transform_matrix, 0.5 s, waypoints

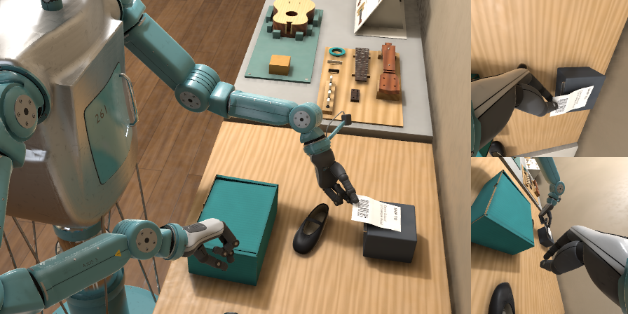R 415 -193 930, 46 6 -89, 52 79 32, 0, tips 16 38 124, 16 56 125, 6 43 74. L 657 85 881, 69 -69 -21, 15 -15 98, 0, tips 15 -41 124, 17 -50 125, 6 -43 72. Base. Camera 580 -946 1801, -15 77 -62, 98 19 0
right matrix: -0.722 0.516 0.461 0.415 0.606 0.793 0.062 -0.193 -0.334 0.324 -0.885 0.930; gripper: 0.000; thumb: 0.016 0.038 0.124; index: 0.016 0.056 0.125; middle: 0.006 0.043 0.074
left matrix: 0.705 0.150 0.693 0.657 0.709 -0.146 -0.690 0.085 -0.002 0.978 -0.210 0.881; gripper: 0.000; thumb: 0.015 -0.041 0.124; index: 0.017 -0.050 0.125; middle: 0.006 -0.043 0.072
base: 0.000 0.000 0.000

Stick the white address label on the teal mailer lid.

right index: 0.016 0.056 0.126
left matrix: 0.706 0.150 0.692 0.642 0.708 -0.146 -0.691 0.085 -0.003 0.978 -0.209 0.929; thumb: 0.016 -0.052 0.120; index: 0.019 -0.038 0.120; middle: 0.006 -0.044 0.067
